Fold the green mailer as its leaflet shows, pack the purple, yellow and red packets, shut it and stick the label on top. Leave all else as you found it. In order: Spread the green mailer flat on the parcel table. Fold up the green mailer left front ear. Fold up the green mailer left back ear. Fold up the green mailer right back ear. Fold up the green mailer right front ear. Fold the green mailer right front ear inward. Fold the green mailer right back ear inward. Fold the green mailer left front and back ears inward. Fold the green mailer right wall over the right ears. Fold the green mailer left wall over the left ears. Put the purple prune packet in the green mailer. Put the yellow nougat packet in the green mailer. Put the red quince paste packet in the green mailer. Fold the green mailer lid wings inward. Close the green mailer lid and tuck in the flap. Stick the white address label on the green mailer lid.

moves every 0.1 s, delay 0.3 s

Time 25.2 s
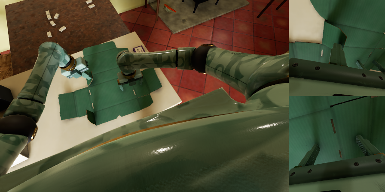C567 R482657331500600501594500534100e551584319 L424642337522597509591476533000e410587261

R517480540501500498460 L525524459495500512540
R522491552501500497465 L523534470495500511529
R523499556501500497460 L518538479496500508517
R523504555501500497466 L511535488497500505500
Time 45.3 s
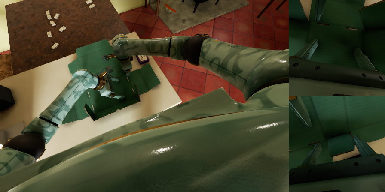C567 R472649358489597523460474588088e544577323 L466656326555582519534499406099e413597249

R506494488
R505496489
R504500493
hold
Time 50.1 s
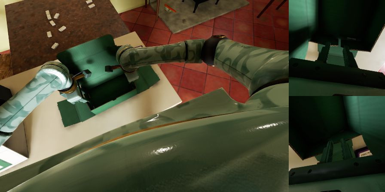C567 R480642339488596526460472587023e557579323 L425641307498600505543505410035e389583243

hold
hold
R501499498 L500514501
R504489499496499498504e502490506
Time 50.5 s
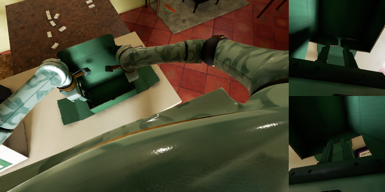C567 R480642339488596526460471587023e557579323 L424641309499600504542504410035e390583245

R513490505493498497500 L499515499
R523501508490496495500 L499516497
R520517503491496495500
R508525497495498497500
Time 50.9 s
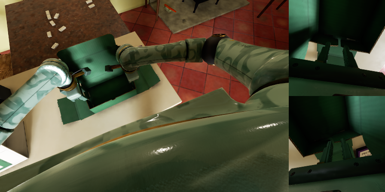C567 R481640338489596524460474588027e558577324 L424641309498600504542504410035e390583245

R494520492
R485508492499500500500
R482502492
R486501494
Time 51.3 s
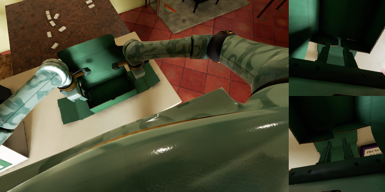C567 R488645339493599513455485588027e561577324 L424642309499600505542505410035e389583245

R498500500
R512499507499501500497
R520497511499506501500
R521495512497514502494
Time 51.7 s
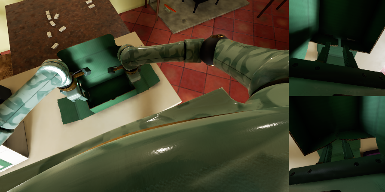C567 R482647335494599513455486588027e556579323 L424642309499600505543505410035e390583245

R522494514495527502500
R525493517493539502495 L499516497
R528496521492544502500
R530499525492545502496
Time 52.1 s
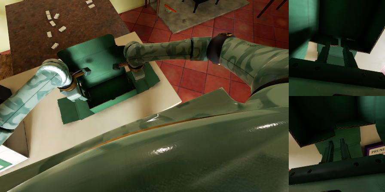C567 R489645339493599511464487592018e563577324 L424642309499600505542505410035e390583245

R531500527492545502500
R531500528492545502492
R531502527492544501500
R529506526492542501500
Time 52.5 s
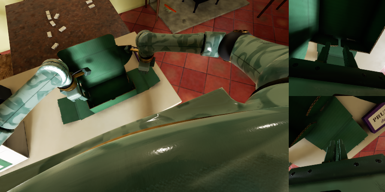C567 R501643347494600505524497597008e571574324 L424642309499600505542505410035e390583245

R521518519494533501500
R511529512496522500500
R502529505498510500500
R496521501500503500500
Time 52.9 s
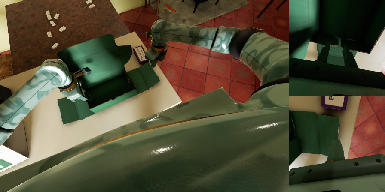C567 R515644357492600497577508563000e578572323 L424642309499600505542505410035e390583245

R490512496
R485503493
R485495494498499505500
R488489495495500510500
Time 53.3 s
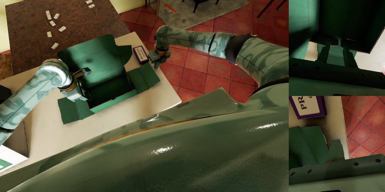C567 R517654360491599495589510545000e576576321 L424642309499600505542505410035e390583245

R488486495492500513500
R485484494491499515500 L500516497496500499500
R483485493492499516500
R482487492492500515500
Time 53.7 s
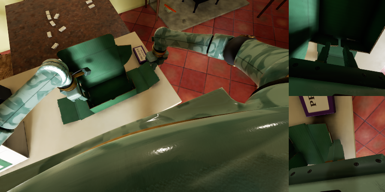C567 R513653357484598492588517545000e576577321 L424642309498600505543505410035e390583245

R481490491493500513500
R480494491494500511500
R480499492495500508500
R482502493497500506500
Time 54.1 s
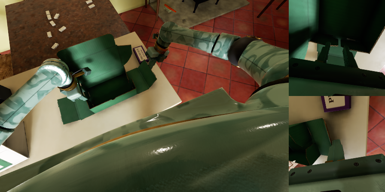C567 R507646354464591481581541542000e579577320 L424642309498600504543504410035e390583245

R489503496
R495502499499500501500
hold
hold
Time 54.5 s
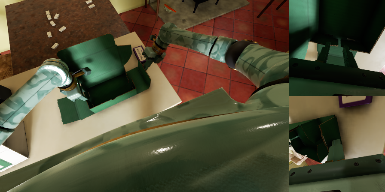C567 R499645351452584476575554539000e577579318 L424642309498600504543504410035e390583245

R499513501500500499500
R500525502
R501528502501501498500
R501523502502501497500
